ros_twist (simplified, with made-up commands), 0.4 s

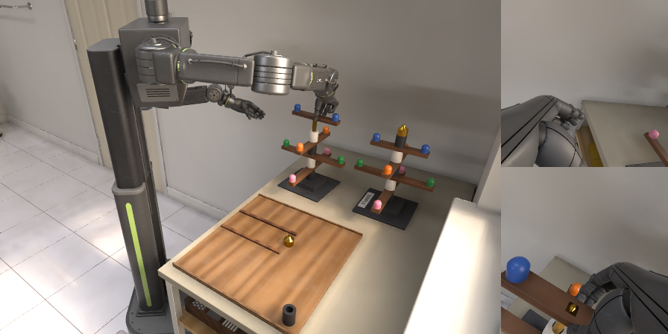R 572 5 290, -19 17 -97, 68 73 0, 23, tips 12 20 104, 20 55 105, 6 56 106, -9 36 47, -18 35 42. L 370 260 200, 61 -61 -51, -63 -76 16, 81, tips 13 10 103, 18 -89 104, 3 -90 105, -11 -90 102, -24 -88 86. Base. Camera 257 -1151 742, 5 87 -49, 100 -6 -1

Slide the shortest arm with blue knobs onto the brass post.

right_twist: {linear: {x: -0.001, y: 0.002, z: -0.070}, angular: {x: 0.01, y: -0.01, z: 0.04}}
right_gripper: {position: 0.008}
right_thumb: {thumb_x: 0.000, thumb_y: 0.000, thumb_z: 0.000}
right_index: {index_x: 0.000, index_y: 0.000, index_z: 0.000}
right_middle: {middle_x: 0.000, middle_y: 0.000, middle_z: 0.000}
right_ring: {ring_x: 0.000, ring_y: 0.000, ring_z: 0.000}
right_little: {little_x: 0.000, little_y: 0.000, little_z: 0.000}
left_twist: {linear: {x: 0.000, y: 0.000, z: 0.000}, angular: {x: 0.00, y: 0.00, z: 0.00}}
left_gripper: {position: 0.081}
left_thumb: {thumb_x: 0.000, thumb_y: 0.000, thumb_z: 0.000}
left_index: {index_x: 0.000, index_y: 0.000, index_z: 0.000}
left_middle: {middle_x: 0.000, middle_y: 0.000, middle_z: 0.000}
left_ring: {ring_x: 0.000, ring_y: 0.000, ring_z: 0.000}
left_little: {little_x: 0.000, little_y: 0.000, little_z: 0.000}
cmd_vel: {linear: {x: 0.000, y: 0.000}, angular: {z: 0.000}}
